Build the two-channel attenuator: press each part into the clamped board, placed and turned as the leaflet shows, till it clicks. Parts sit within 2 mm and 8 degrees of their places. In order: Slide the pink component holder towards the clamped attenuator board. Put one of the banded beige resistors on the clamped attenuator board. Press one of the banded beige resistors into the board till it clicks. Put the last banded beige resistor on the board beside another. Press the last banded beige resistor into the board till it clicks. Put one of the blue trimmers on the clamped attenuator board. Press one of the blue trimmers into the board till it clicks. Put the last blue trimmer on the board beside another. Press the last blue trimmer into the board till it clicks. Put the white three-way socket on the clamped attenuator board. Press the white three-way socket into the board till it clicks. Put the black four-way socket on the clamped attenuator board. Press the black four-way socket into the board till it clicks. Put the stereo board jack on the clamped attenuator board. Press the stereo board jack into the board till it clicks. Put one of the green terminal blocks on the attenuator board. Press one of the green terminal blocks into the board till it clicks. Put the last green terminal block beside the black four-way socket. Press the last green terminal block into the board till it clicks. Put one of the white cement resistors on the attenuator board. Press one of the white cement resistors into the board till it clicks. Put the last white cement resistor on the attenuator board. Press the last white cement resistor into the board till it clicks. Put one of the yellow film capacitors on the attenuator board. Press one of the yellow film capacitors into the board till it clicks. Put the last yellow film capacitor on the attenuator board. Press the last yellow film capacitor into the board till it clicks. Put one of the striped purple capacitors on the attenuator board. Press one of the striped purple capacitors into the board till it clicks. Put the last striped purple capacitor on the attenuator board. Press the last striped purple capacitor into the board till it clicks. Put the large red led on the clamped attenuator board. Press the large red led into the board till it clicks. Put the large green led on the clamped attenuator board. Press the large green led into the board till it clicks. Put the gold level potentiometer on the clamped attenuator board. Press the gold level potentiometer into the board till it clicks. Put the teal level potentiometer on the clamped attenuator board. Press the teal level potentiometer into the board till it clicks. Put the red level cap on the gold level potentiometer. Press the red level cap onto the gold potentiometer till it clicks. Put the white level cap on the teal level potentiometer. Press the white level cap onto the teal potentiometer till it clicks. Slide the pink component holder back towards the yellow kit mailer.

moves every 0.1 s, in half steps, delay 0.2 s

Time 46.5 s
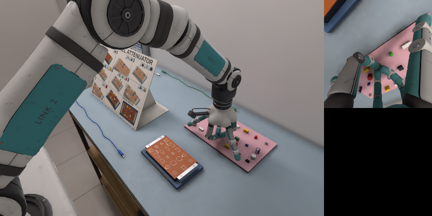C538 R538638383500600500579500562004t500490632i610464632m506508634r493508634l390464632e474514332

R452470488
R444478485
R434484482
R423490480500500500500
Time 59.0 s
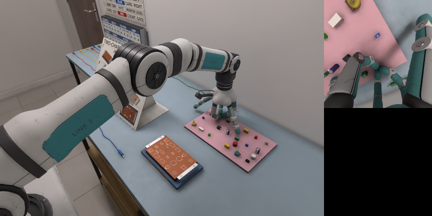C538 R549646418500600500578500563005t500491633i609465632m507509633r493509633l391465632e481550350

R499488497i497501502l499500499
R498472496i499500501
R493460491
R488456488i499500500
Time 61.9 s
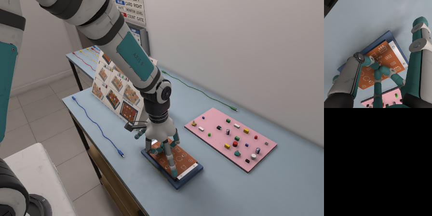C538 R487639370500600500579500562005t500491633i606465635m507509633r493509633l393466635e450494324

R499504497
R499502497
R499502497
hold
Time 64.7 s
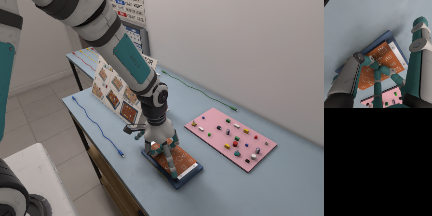C538 R487640370504600504579495562006t500490633i606465635m508509633r493509633l393466635e449493323

Ri505498496l495498496
Ri505499496r500501500
Rl497499498
R499494497i501500499
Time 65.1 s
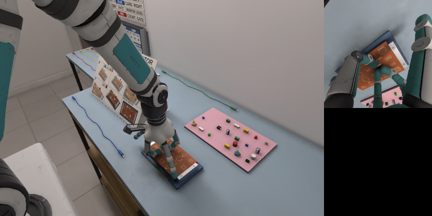C538 R487640370504600504579495562011t500486633i612463630m509511633r492511633l388464630e449493323

R499490497
R499490495i502499498l499500499
R499492495
R499496497l498499498
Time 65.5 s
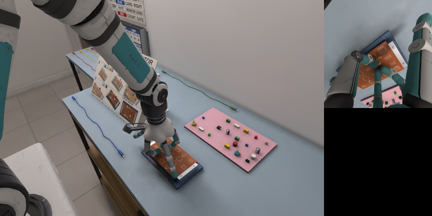C538 R487639370504600504578495562012t500486633i611464631m509511633r492511633l389464631e448492322

Ri501500499
hold
Rt500504500m497497500r502497500
Rt500505500m496496500r503496500
Rt500505500r503496500
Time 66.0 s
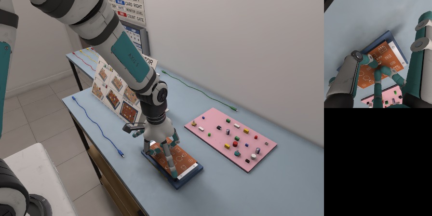C538 R487638370504600504579495562012t500486633i613464629m509511633r492511633l387463629e448492322

Rt500505500m496495500r504496500
Rt500505500m495494501r504495500
Rt500504500r505495501
Rt500502499i498500502m497498497r503498498l501501501
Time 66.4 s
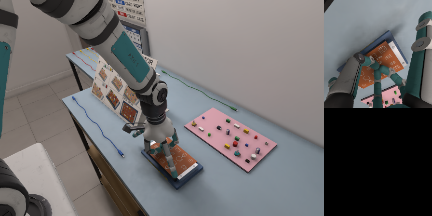C538 R487638370504600504579495562002t500493633i613464629m506507634r493507634l387463629e448492322

Rt500503498i496501503m496497497r504498497l502501502
R499502497r504498496l503501502
R499506497t500503498l503501502
R501510498i498501502l503501503
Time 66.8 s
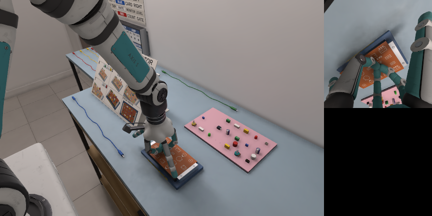C538 R487639370504600504579495562000t500494634i610464631m506505636r493505635l388464630e448492322

R499514497i498501502l503501503
R499518495r503498498
R499524495l501500501
R499524495i499500501
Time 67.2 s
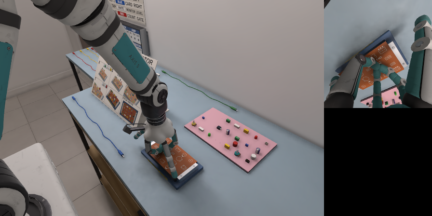C538 R487640370504600504578494562000t500494633i608465634m506504634r493505634l392465633e449493323

R497524494r504499499
R497518494l499500499
R497508494
R497498494
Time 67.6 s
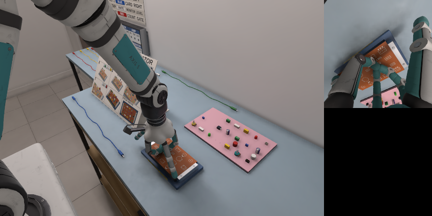C538 R487640370504600504578494562000t500494632i607465634m506503633r493504633l392465633e449493323

R499488495
R500482496t500502498m497499499r504499498l496499497
R499476497t500497499i503499498m499502498r501503498
R499478497t500492499i505498495m503508499r498506498
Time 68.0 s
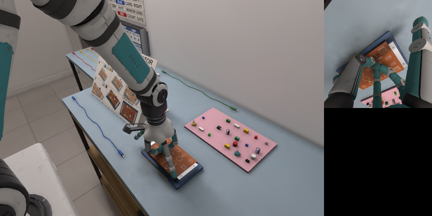C538 R487638370504600504579495562000t500494634i607465635m506505636r493505635l394466635e448492322

R499484497t500491499i506498495m504509499r497507498l496498496
R499490497m503506498
hold
hold
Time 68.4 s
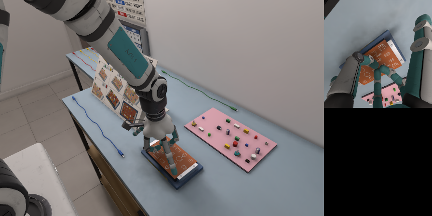C538 R487635370504600504579495562012t500486632i611464630m508511634r491511632l389464631e446491320

hold
hold
R517498498
R537498501
R559498502499500502500
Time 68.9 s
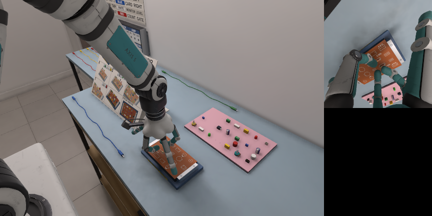C538 R488634370504600504578495562016t500484632i613463629m509513633r490512632l387463629e447491320

R577498503t500501500m499500500r501500500
R598498507499500502500i499501501m499499499l502501501
R618498509i500501500m500499500l500501500
R629498509497500501500i500500499l499500499
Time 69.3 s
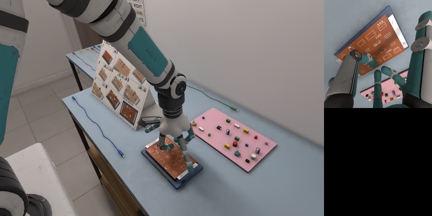C538 R505634371502600503579497562015t500485632i613463629m509512633r491513632l388463630e455495322

R632498508497500501500i501499499
R634498509
R629500509498500499500
R619502507497500501500
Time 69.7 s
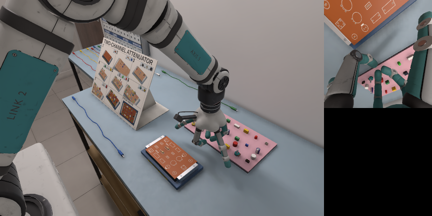C538 R534634374500600501578499562014t500485632i614463628m509512633r491513632l387463629e471507326

R604504508
R585510506
R565514504
R541516501
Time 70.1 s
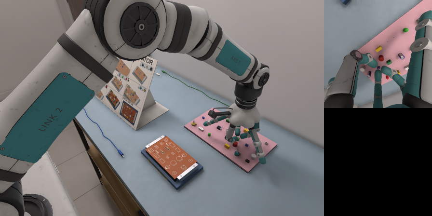C538 R558636376499600500578501562014t500485632i613463629m509512633r491513632l387463629e484522328

R521516501
R506510501
hold
hold
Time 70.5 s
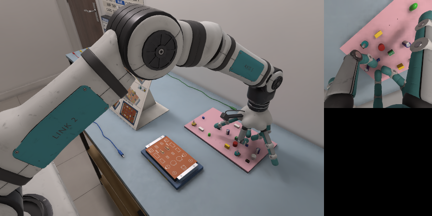C538 R564640376500600500578500562014t500485632i613463629m509512633r491513632l387463629e487528329

hold
R500506500500502500500
R500516500
R498522499
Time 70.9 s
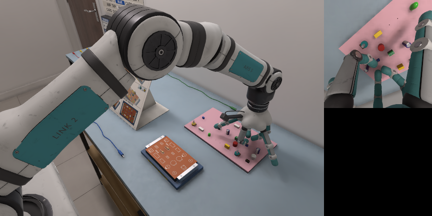C538 R564640376500600500579500561014t500485632i613463629m509512633r491513632l387463629e487528329

R499520497
R499514497
R499508497
R498504499
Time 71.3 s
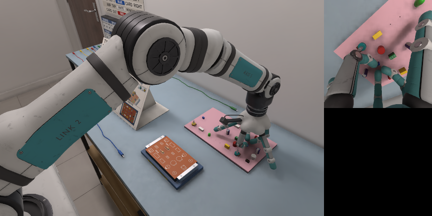C538 R564645376500600500579500561014t500485632i613463629m509512633r491513632l387463629e489531330

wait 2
Rt500501500m498499500r501499500
Rt500505500m497496500r503496500
Rm497496500
Rt500505500m497496500r503496500
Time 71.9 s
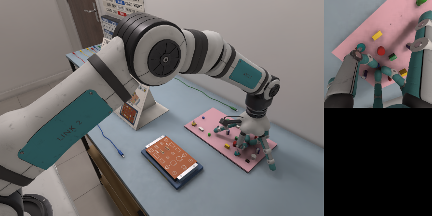C538 R564645376500600500579500561013t500485632i613463629m509511633r491512632l387463629e489531330

Rt500505500m496496499r503496500
Rt500505501m496495501r503496500
Rt500505500m495495501r504495500
Rt500501499m498499498r502499498l501500501
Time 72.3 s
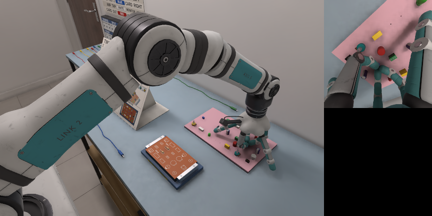C538 R564645376500600500579500561003t500492633i613463629m506507634r493508634l387463629e489531330

Rt500502497i498501502m498499496r502499497l503501503
Ri497501503l505501504
Rt500502498l505501504
R499496497i498501502l504501503
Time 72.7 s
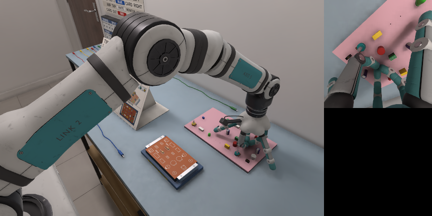C538 R564645376500600500579500561002t500492633i612463630m506507634r493507634l388464630e489531330

R499484497l502501502
R497472498i499501501
R492462498
R483460497
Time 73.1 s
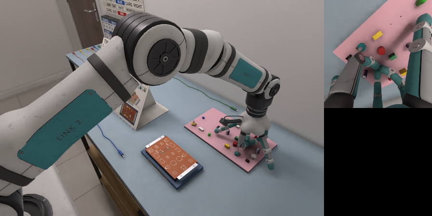C538 R564643376500600500579500561002t500492633i610464632m506507634r493507633l393465634e488529330

R473462495i499500500
R465468493i499500501
R456474492i498500501
R447478492i498501502
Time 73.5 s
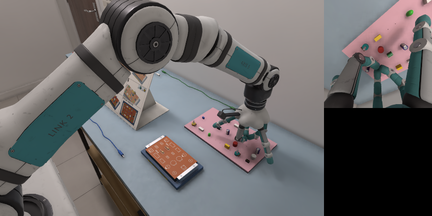C538 R560635376500600500579500561002t500492633i608465633m506507634r493507633l393465634e483521328

R436484490i499500501
R428490488i499500501
R418494486
R406496486i501500499
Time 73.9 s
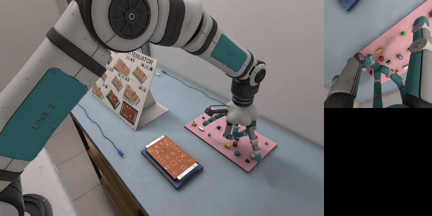C538 R547632374500600500579500561002t500492633i608465634m506507634r493507633l393465634e475511326

R391498484
R383498482499498502500i501500499
R387500482i499500500
R396502483i498500501
